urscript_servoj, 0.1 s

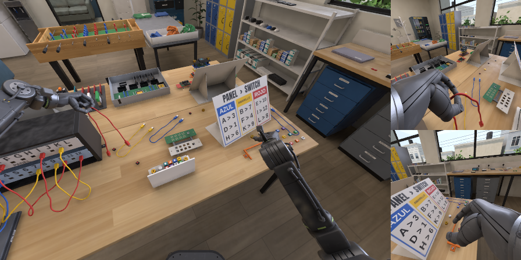R joints 6 30 -16 122 -9 -78 106, 531 -259 255, 64 30 -71, 42 -91 0, 12, tips 13 22 104, 13 56 105, 6 36 62, -8 34 55, -18 33 50. L joints 67 63 -64 60 -61 57 173, 605 412 335, -2 -59 -81, -100 3 1, 0, tips 15 -30 90, 16 -44 92, 6 -38 53, -9 -36 47, -18 -35 43. Torso joints 924. Base. Head 0 48. Camera 131 1 742, 67 0 -75, 0 -100 0
servoj([0.1005, 0.5167, -0.2751, 2.1365, -0.1489, -1.3614, 1.8565]) # right
rq_move(218) # right
set_thumb([0.013, 0.022, 0.104]) # right
set_index([0.013, 0.056, 0.105]) # right
set_middle([0.006, 0.036, 0.062]) # right
set_ring([-0.008, 0.034, 0.055]) # right
set_little([-0.018, 0.033, 0.050]) # right
servoj([1.1688, 1.1025, -1.1221, 1.0500, -1.0697, 0.9922, 3.0160]) # left
rq_move(255) # left
set_thumb([0.015, -0.030, 0.090]) # left
set_index([0.016, -0.044, 0.092]) # left
set_middle([0.006, -0.038, 0.053]) # left
set_ring([-0.009, -0.036, 0.047]) # left
set_little([-0.018, -0.035, 0.043]) # left
set_torso([0.924])
set_base([0.000, 0.000, 0.0000])
set_head([-0.0006, 0.8394])

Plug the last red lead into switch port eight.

servoj([0.1035, 0.5153, -0.2763, 2.1322, -0.1485, -1.3606, 1.8558]) # right
rq_move(219) # right
set_thumb([0.013, 0.022, 0.105]) # right
set_index([0.013, 0.057, 0.105]) # right
set_ring([-0.009, 0.034, 0.055]) # right
set_little([-0.018, 0.033, 0.049]) # right
servoj([1.1705, 1.0967, -1.1224, 1.0414, -1.0703, 0.9949, 3.0137]) # left
rq_move(254) # left
set_thumb([0.016, -0.037, 0.087]) # left
set_index([0.017, -0.037, 0.088]) # left
set_middle([0.006, -0.038, 0.054]) # left
set_base([-0.017, -0.029, 0.0924])
